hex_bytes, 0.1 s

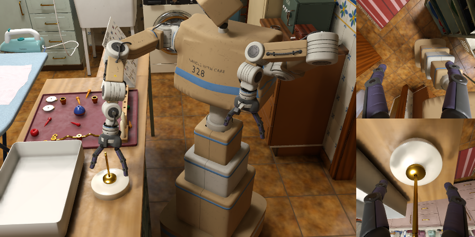R -282 1002 1072, -11 93 -35, 95 0 -31, 126, tips 0 -71 147, 0 73 147. L 234 854 1122, 0 100 0, -84 0 54, 126, tips 0 75 146, 0 -74 147. Base. Camera 1894, -1 58 81, 100 1 0

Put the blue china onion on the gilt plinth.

800800800800800800000800800800800800800800800800800800800000800800800800800800800800800
